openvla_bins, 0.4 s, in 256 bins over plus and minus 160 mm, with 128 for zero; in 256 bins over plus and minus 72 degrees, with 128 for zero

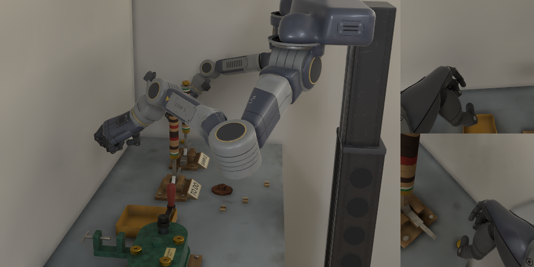R -73 -37 2101, 0 94 34, -99 3 -10, 22, tips 16 21 106, 17 72 108, 6 43 74, -10 40 66, -21 39 60. L -216 34 1448, -9 64 76, 99 -4 15, 24, tips 16 -19 106, 17 -74 108, 7 -43 74, -10 -40 66, -21 -39 59. Base. Camera 782, 1 -94 -34

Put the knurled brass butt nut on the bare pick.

131 144 151 128 153 138 58 128 128 128 128 128 128 128 128 128 128 128 128 128 128 128 128 128 128 128 128 128 65 128 128 128 128 128 128 128 128 128 128 128 128 128 128 128 128 128 128
